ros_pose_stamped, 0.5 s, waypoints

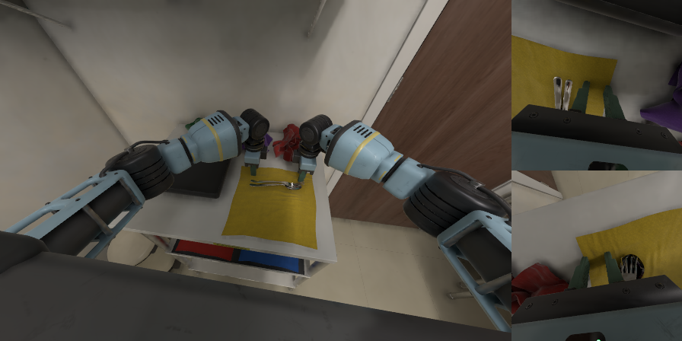R 602 -99 13, 1 0 -100, -100 1 -1, 28. L 605 80 13, 1 0 -100, 100 -1 1, 26. Base. Head 8 50. Camera 176 11 517, 64 9 -76, 15 -99 0
right_pose: {position: {x: 0.6022, y: -0.0991, z: 0.0132}, orientation: {x: -0.703, y: 0.711, z: -0.002, w: 0.002}}
right_gripper: {position: 0.0282}
left_pose: {position: {x: 0.6051, y: 0.0801, z: 0.0132}, orientation: {x: 0.709, y: 0.705, z: 0.004, w: 0.001}}
left_gripper: {position: 0.0264}
base: {forward: 0.0000, left: 0.0000, turn_left: 0.000}
head: {pan: 0.146, tilt: 0.867}

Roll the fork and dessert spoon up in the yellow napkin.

right_pose: {position: {x: 0.5997, y: -0.0994, z: 0.0102}, orientation: {x: -0.703, y: 0.711, z: -0.002, w: 0.002}}
right_gripper: {position: 0.0169}
left_pose: {position: {x: 0.6023, y: 0.0806, z: 0.0102}, orientation: {x: 0.709, y: 0.705, z: 0.004, w: 0.001}}
left_gripper: {position: 0.0139}
base: {forward: 0.0000, left: -0.0001, turn_left: 0.000}
